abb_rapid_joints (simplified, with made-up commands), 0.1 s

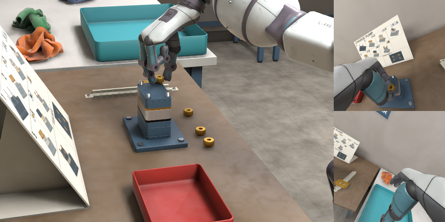R joints 29 106 -4 127 85 -58 42, 545 -429 445, 0 0 -100, 100 0 0, 119, tips 21 -14 152, 30 130 154, 6 130 155. L joints 65 36 -61 111 22 -101 85, 688 121 135, 0 -2 -100, -88 -48 1, 9, tips 22 -37 153, 24 -76 154, 9 -56 79. Torso joints 524. Camera 837 1342 585, -12 -91 -40, -99 13 1
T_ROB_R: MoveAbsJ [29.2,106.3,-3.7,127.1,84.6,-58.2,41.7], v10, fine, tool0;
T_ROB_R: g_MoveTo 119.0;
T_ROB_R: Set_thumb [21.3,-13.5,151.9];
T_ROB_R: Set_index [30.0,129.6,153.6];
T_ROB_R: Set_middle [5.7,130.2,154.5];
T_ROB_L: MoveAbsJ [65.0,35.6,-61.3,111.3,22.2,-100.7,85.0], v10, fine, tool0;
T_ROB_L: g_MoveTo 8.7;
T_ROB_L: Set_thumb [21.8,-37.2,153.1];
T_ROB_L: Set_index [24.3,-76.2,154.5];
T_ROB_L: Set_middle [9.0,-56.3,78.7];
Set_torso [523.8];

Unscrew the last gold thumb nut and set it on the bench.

T_ROB_R: MoveAbsJ [29.2,106.3,-3.6,127.1,84.6,-58.1,41.8], v10, fine, tool0;
T_ROB_L: MoveAbsJ [65.1,31.5,-60.8,108.6,19.3,-110.3,93.2], v200, fine, tool0;
T_ROB_L: g_MoveTo 7.9;
T_ROB_L: Set_thumb [21.8,-37.2,152.1];
T_ROB_L: Set_index [24.3,-77.2,154.5];
T_ROB_L: Set_middle [9.1,-56.3,78.6];
